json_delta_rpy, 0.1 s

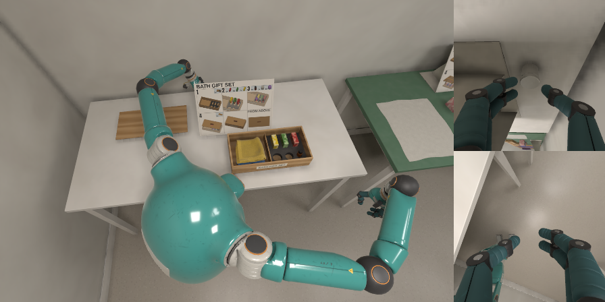R 529 -411 176, 1 1 -100, 0 -100 -1, 30, tips 0 -24 145, 12 23 147, -12 23 147. L 481 592 77, 31 -28 -91, 66 76 -1, 38, tips 0 28 146, 12 -27 147, -12 -27 147. Base. Camera -65 -248 1101, 32 39 -86, 75 -66 -2

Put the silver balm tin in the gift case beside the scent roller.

{"left": {"grip": 0.33, "thumb": {"thumb_x": 0.0, "thumb_y": 2.9, "thumb_z": 0.0}, "index": {"index_x": 0.0, "index_y": -2.9, "index_z": 0.1}, "middle": {"middle_x": 0.0, "middle_y": -3.7, "middle_z": -0.1}}}
